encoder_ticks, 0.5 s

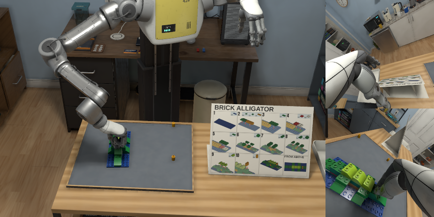R joints 10 72 -29 107 97 -53 -55, 483 -416 73, 0 -1 -100, 33 94 -1, 0, tips 17 41 135, 18 52 135, 7 47 74, -11 45 66. L joints 98 59 -61 125 79 -95 87, 579 96 550, 0 0 -100, -100 0 0, 104, tips 9 10 133, 25 -112 135, 6 -113 135, -11 -113 131. Torso joints 831. Base. Camera 1781 -711 1222, -76 29 -58, 36 93 1
2166,2863,1714,3261,3153,1443,1418,0,17,41,135,18,52,135,7,47,74,-11,45,66,3167,2717,1351,3472,2950,963,3038,104,9,10,133,25,-112,135,6,-113,135,-11,-113,131,831,0,0,2048

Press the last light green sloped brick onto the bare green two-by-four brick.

2117,2918,1725,3349,3148,1489,1460,0,19,62,128,21,38,129,7,48,73,-11,45,65,3168,2716,1351,3473,2950,963,3039,104,9,10,133,25,-112,135,6,-113,135,-11,-113,131,832,0,0,2048
